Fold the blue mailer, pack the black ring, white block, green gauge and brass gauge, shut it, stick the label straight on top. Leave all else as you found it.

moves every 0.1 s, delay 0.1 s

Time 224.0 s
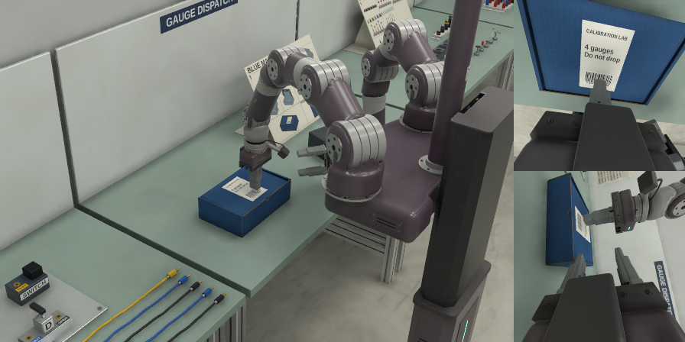C532 R535756681401509486491400501056e590683696 L502765665500600500559500581006e522653626

L469467492500500499540
L466465485500500499540
L472463480500500500540
L483468480499500500518
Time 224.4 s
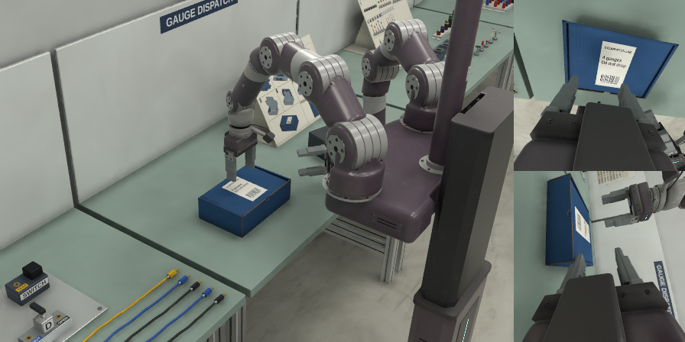C532 R535756681401509486491400501056e590683696 L490751660500600501559499581086e517646621

L492476483
L497487490
hold
hold
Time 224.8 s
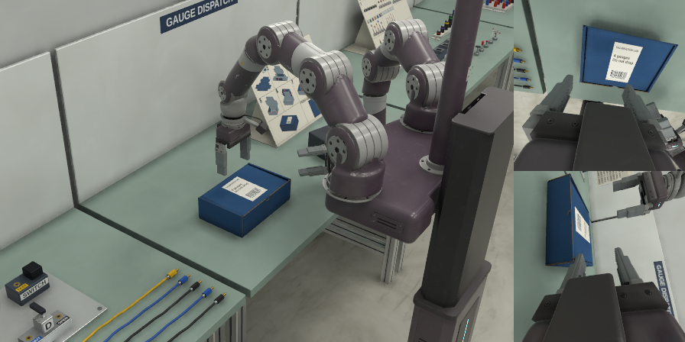C532 R535756681401508486491400501056e590683696 L487743655500600500559500581094e516637615

hold
hold
hold
L501499497
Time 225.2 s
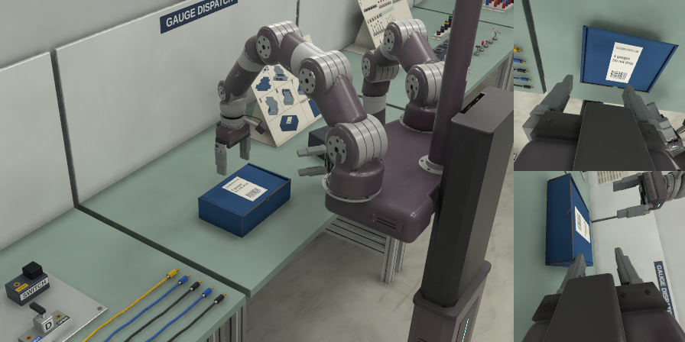C532 R535756681401509486491400501056e590683696 L486743655500600500559500581094e516637615

L500499497
hold
hold
hold
